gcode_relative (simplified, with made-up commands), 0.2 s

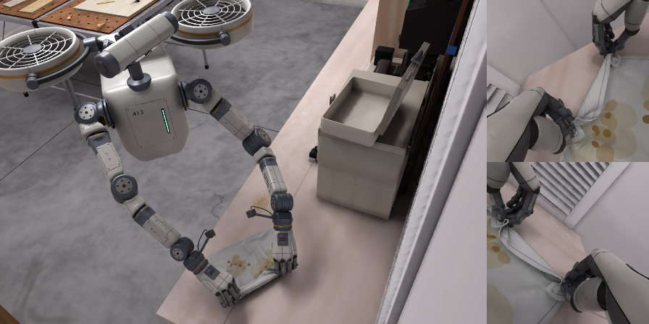R 602 100 29, 30 21 -93, 75 56 36, 0, tips 18 52 120, 18 62 126, 4 50 121, -12 52 122, -28 54 109. L 560 275 31, 12 -5 -99, -94 33 -13, 0, tips 16 -46 121, 21 -61 125, 3 -58 125, -12 -54 122, -28 -55 109. Camera 1235 44 1207, -71 16 -69, 30 95 -9

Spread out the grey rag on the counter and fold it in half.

T1 G91 G1 X6.6 Y-0.3 Z1.6 A0.1 B-0.8 C-0.3 S0.0
T2 G91 G1 X2.9 Y1.1 Z-2.6 A0.3 B-0.3 C0.0 S0.0
